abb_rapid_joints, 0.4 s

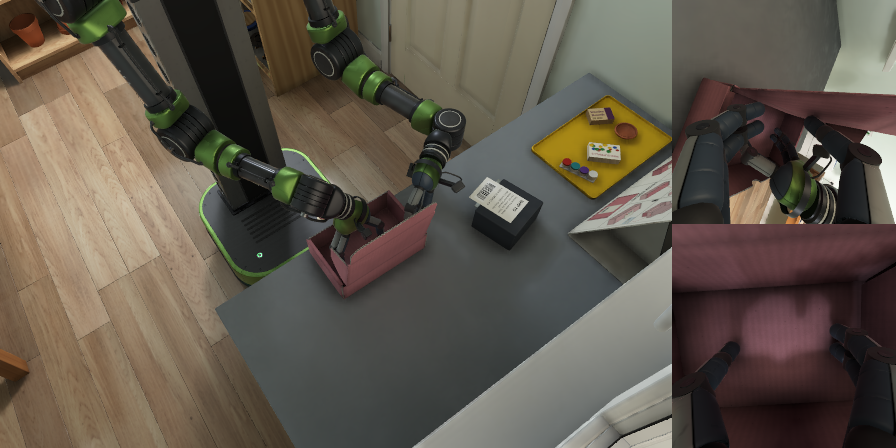R joints -25 13 81 31 -64 100, 573 37 741, 33 -3 -94, 1 -100 3, 100, tips 0 -59 146, 12 57 147, -12 59 146. L joints 13 11 78 92 -74 87, 630 133 843, 40 -67 -62, 28 -55 78, 43, tips 0 31 146, 12 -29 146, -12 -30 147. Torso joints 584. Base. Camera 1077 -255 1845, -47 22 -86, 55 83 -9
T_ROB_R: MoveAbsJ [-24.5,12.6,81.1,31.1,-64.4,100.4], vmax, fine, tool0;
T_ROB_R: g_MoveTo 99.9;
T_ROB_R: Set_thumb [0.0,-59.1,145.7];
T_ROB_R: Set_index [11.5,57.3,146.9];
T_ROB_R: Set_middle [-11.5,58.6,146.0];
T_ROB_L: MoveAbsJ [13.0,11.4,78.3,91.7,-73.8,87.5], vmax, fine, tool0;
T_ROB_L: g_MoveTo 43.4;
T_ROB_L: Set_thumb [0.0,31.1,145.5];
T_ROB_L: Set_index [11.5,-29.1,146.4];
T_ROB_L: Set_middle [-11.5,-29.6,147.0];
Set_torso [583.6];
Set_base [0.0,0.0,0.0];

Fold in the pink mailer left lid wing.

T_ROB_R: MoveAbsJ [-24.3,12.6,79.2,31.8,-63.1,99.1], vmax, fine, tool0;
T_ROB_R: g_MoveTo 84.8;
T_ROB_R: Set_thumb [0.0,-57.4,146.4];
T_ROB_R: Set_index [11.5,57.0,146.6];
T_ROB_R: Set_middle [-11.5,47.4,148.5];
T_ROB_L: MoveAbsJ [21.5,8.1,83.4,89.4,-84.3,89.3], vmax, fine, tool0;
T_ROB_L: g_MoveTo 43.7;
T_ROB_L: Set_thumb [0.0,31.1,145.8];
T_ROB_L: Set_index [11.5,-29.0,147.1];
T_ROB_L: Set_middle [-11.5,-29.2,146.9];
Set_torso [582.6];
